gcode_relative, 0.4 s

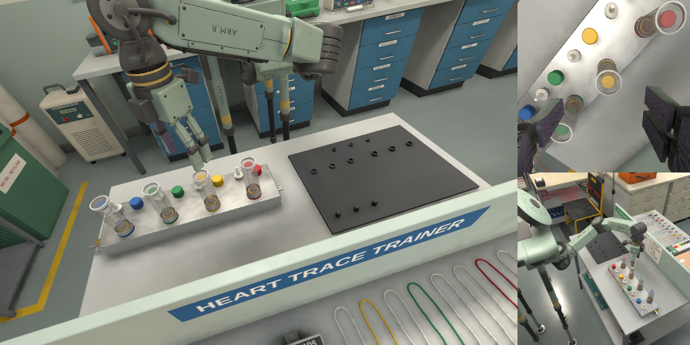R 648 -256 231, 0 0 -100, 74 67 0, 80. Base. Camera 1040 -175 521, -69 11 -71, 26 96 -11

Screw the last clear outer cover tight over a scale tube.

M2
